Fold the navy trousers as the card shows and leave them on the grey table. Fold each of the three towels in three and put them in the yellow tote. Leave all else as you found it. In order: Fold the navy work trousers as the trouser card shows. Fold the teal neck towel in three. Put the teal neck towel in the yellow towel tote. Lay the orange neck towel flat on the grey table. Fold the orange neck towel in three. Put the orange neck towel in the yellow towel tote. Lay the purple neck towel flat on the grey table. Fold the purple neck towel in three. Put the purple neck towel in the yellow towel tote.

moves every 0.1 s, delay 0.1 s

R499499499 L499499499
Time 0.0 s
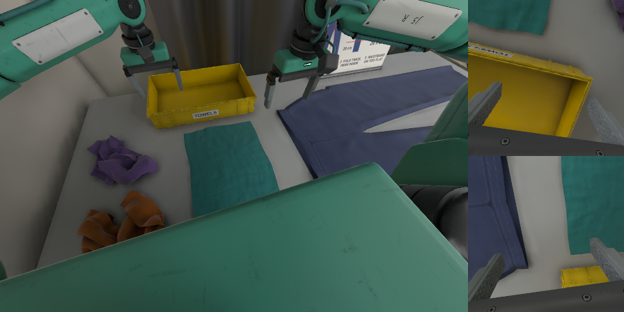C559 R541575341499600500405499470110e632533325 L445582361500600500405500469110e381541295 E482558

E490494
E465480
E432462
R500499498 E406447
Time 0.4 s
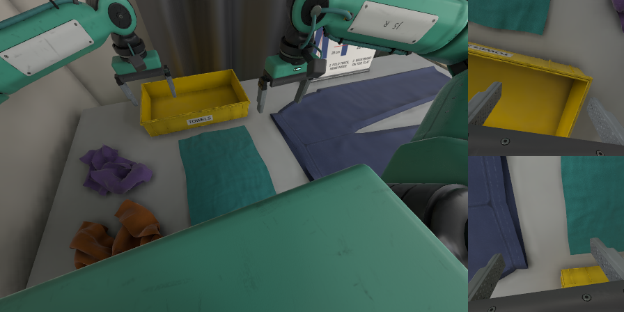C555 R528576343499600500409499459110e620535338 L430584352500600500409500458110e375542279 E476555

E396441
E407447
E437464
hold
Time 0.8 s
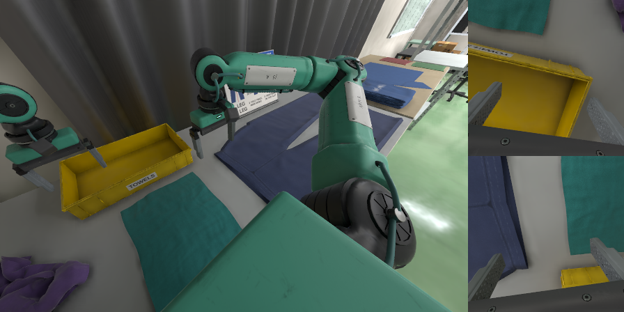C542 R483580341499600500432499427110e569539372 L390588311500600500433500426110e367547222 E453542

hold
hold
hold
hold
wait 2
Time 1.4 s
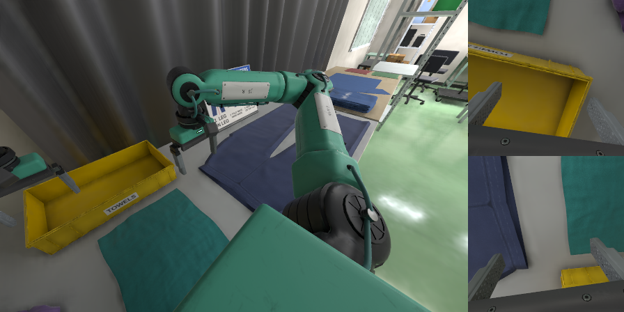C540 R478581339499600499435499424110e563540374 L386589305500600500436500423110e367547215 E450540

B495500500
B486500500
B474500500
B463500500
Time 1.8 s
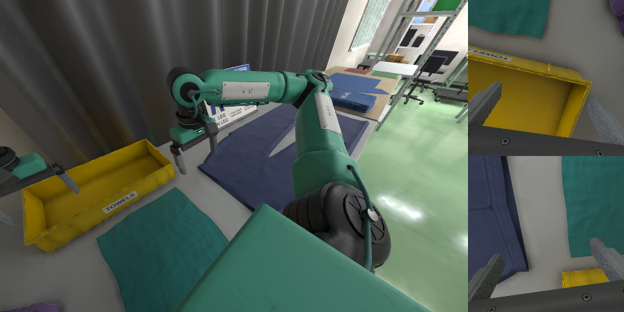C540 R478581339500600499435499424110e564539373 L387589305500600499436500423110e368547214 E450540

B452500500
B445500499
R500499499 B439500499
B436500500
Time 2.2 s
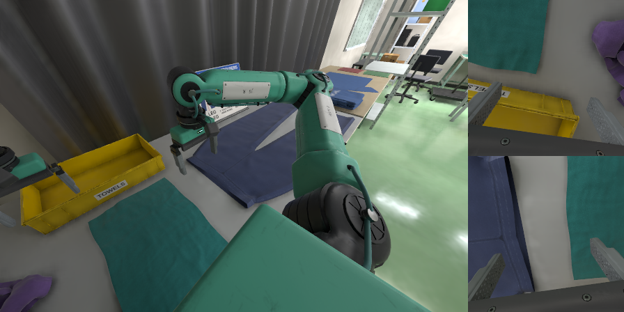C540 R478581339499600500435499424110e563540374 L386588305500600500436500423110e367547215 E450540

L500500499 B434500500
B435500499
B438500499
B443500500
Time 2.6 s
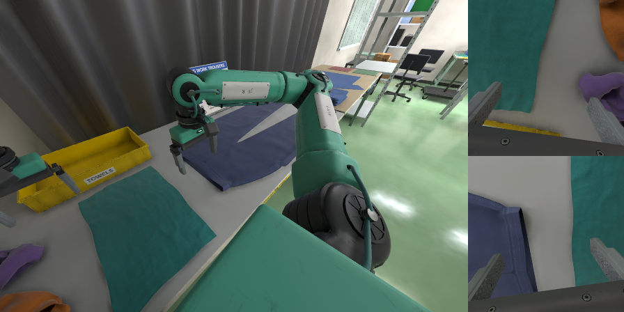C540 R478581340499600500435499424110e562540375 L386588305500600500436500423110e367547216 E450540

B451500500
B461500500
B471500500
B482500500
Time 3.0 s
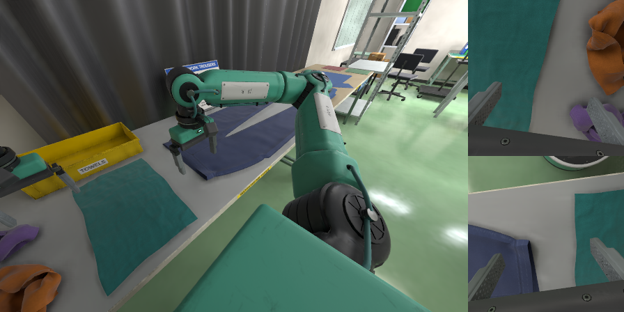C540 R477581340499600500435499424110e562540375 L386589306500600500436500423110e367548216 E450540

hold
B500497500
B501491500
B500484500
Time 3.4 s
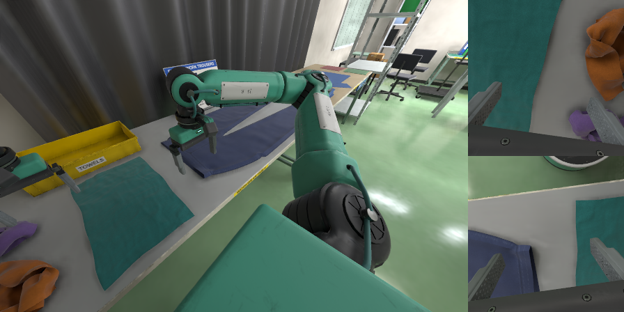C540 R478581340500600500435500424110e564540375 L386589306500600500436500423110e368547216 E450540

B500479500
B500474499
B500468499
B500463500
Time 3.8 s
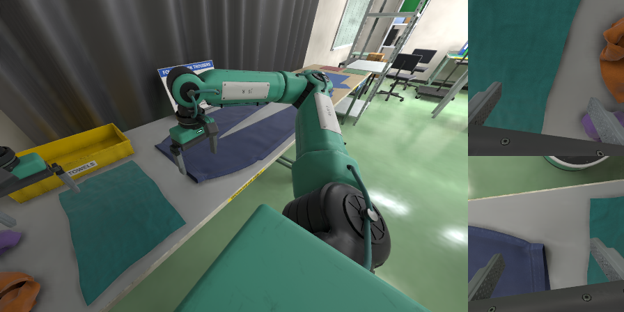C540 R478581340500600500435499424110e562540373 L386589305500600500436500423110e366547214 E450540

B500458500
B500454500
B500449500
B500445500
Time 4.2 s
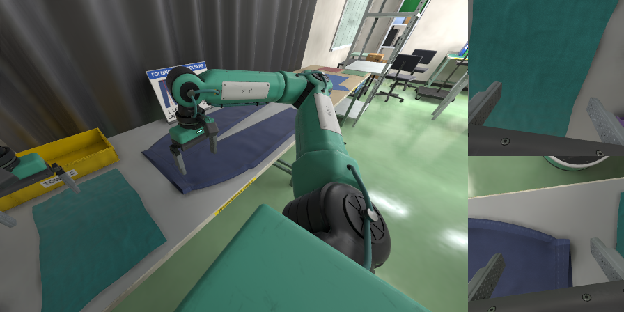C540 R478581340499600500435499424110e563540375 L386589305500600500436500423110e367547216 E450540

B500441499
B500438499
B500435500
B500432500
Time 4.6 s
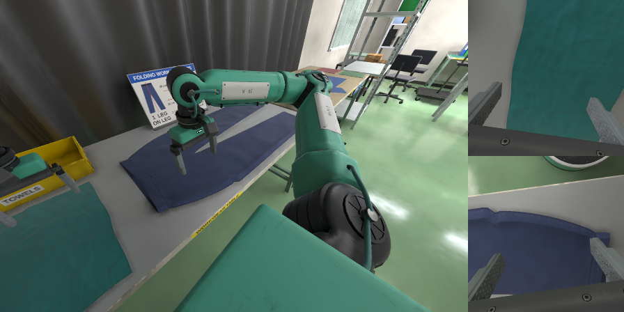C540 R478581340499600500435499424110e563540374 L386589305500600500436500423110e367547216 E450540

B500429500
B500428499
B500427499
B500427499
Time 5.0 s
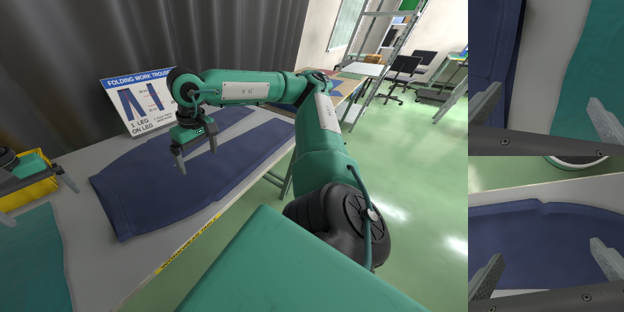C540 R478581340499600499435499424110e563540374 L386589305500600500436500423110e367547215 E450540

B500426500
B500425500
B500426500
B500427499
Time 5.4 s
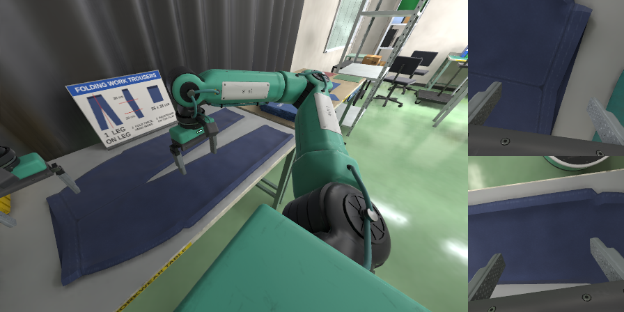C540 R478581339499600499435499424110e563540374 L386589305500600500436500423110e367547215 E450540

B500428499
B500430500
B500432500
B500435499
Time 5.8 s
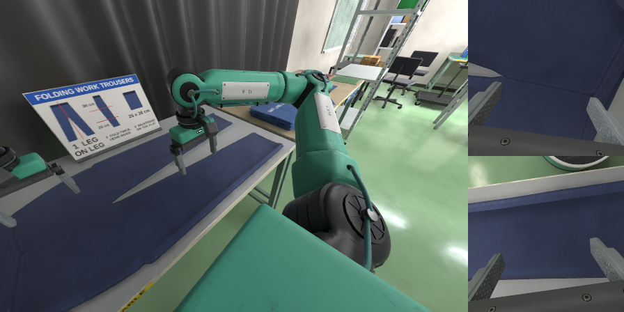C540 R478581339499600499435499424110e560540371 L386589305500600500436500423110e365547212 E450540

B500438499
B500441500
B500444500
B500449500
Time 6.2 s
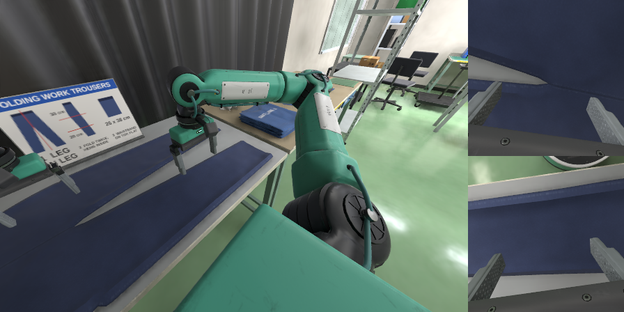C540 R478581339499600499435499424110e562540374 L386589305500600500436500423110e367547215 E450540

B500454500
B500459500
B500463499
B500468499
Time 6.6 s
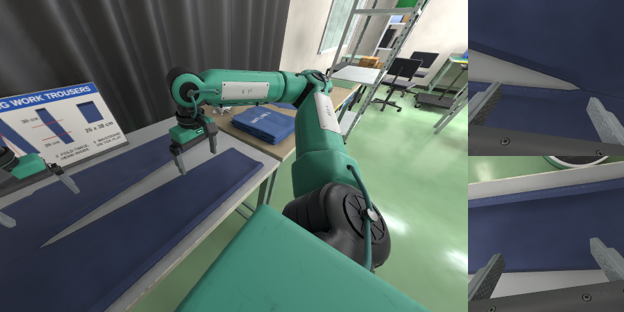C540 R478581339499600499435499424110e562540374 L386589305500600500436500423110e367547215 E450540

B500474500
B500479500
B500485500
B500491500
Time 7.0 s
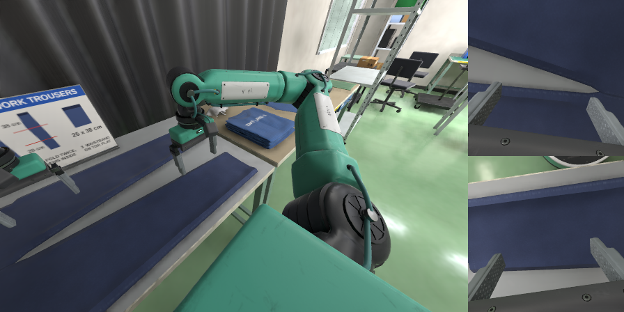C540 R478581339499600499435499424110e562540374 L386589305500600500436500423110e366547214 E450540

hold
hold
hold
hold
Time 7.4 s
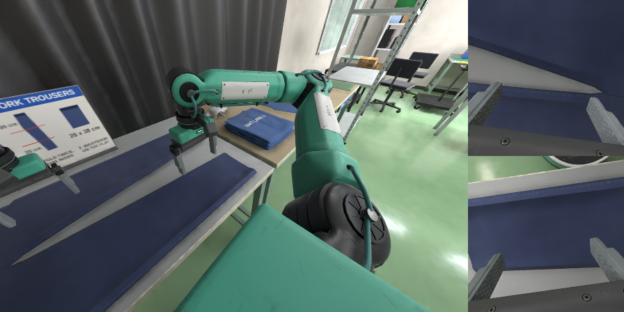C540 R478581339499600500435499424110e563540374 L386589305500600500436500423110e367547215 E450540

hold
hold
hold
hold
E508500
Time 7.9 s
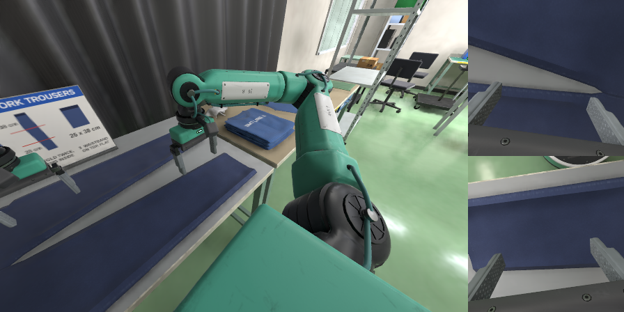C540 R478581340499600499435499424110e563540374 L386589305500600500436500423110e367547216 E450540

E530501
E563502
E597504
E621505
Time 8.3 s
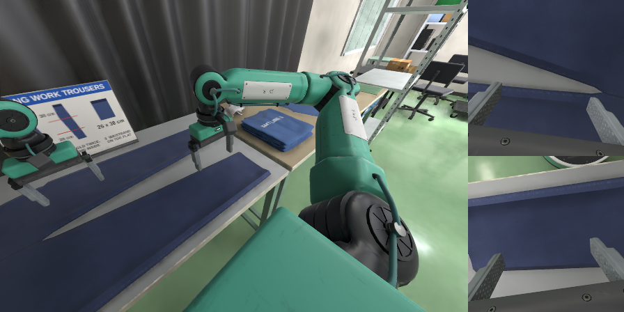C541 R502581343499600500421499439110e593540359 L405588329500600500421500438110e367547245 E462540

E631505
E625505
E603504
E568503
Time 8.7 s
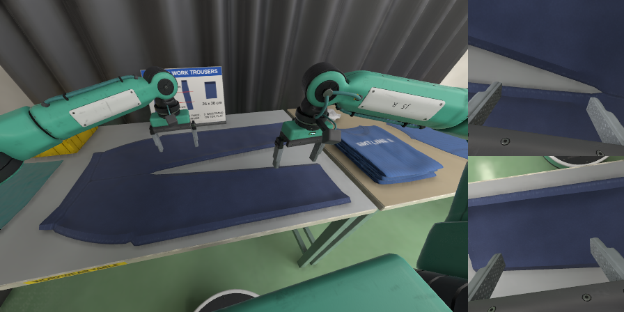C542 R560580328499600500401499488110e646539296 L470588365500600500401500487110e395547312 E493542

hold
hold
hold
hold
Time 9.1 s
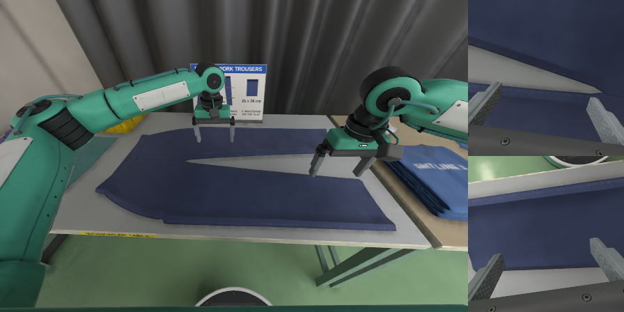C542 R572580321499600500400499500110e653539278 L487588369500600500400500499110e406547325 E500542

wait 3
R499497499 L499497499
R499491499e499492501 L499491499e501493501
R499484499e499484501 L499484499e501485501
R499477499e499480502 L499477498e502480501
